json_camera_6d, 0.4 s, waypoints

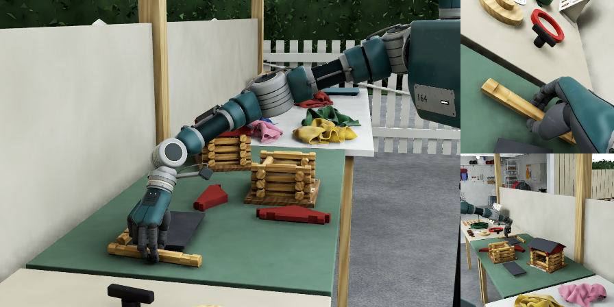R -164 219 1274, 0 97 24, -35 22 -91, 20, tips 15 28 125, 24 63 126, 6 62 125, -10 40 66, -21 39 59. Base. Camera 524, -1 -97 -23
{"arm": {"position": [-0.164, 0.219, 1.274], "rotation": [0.935, 0.081, -0.345, -0.354, 0.222, -0.909], "gripper": 0.020, "thumb": [0.015, 0.028, 0.125], "index": [0.024, 0.063, 0.126], "middle": [0.006, 0.062, 0.125], "ring": [-0.010, 0.040, 0.066], "little": [-0.021, 0.039, 0.059]}, "base": [0.000, 0.000, 0.000]}

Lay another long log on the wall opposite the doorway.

{"arm": {"position": [-0.164, 0.219, 1.274], "rotation": [0.935, 0.084, -0.345, -0.355, 0.222, -0.908], "gripper": 0.002, "thumb": [0.017, 0.049, 0.117], "index": [0.022, 0.051, 0.122], "middle": [0.006, 0.054, 0.121], "ring": [-0.010, 0.040, 0.063], "little": [-0.020, 0.040, 0.057]}, "base": [0.000, 0.000, 0.000]}
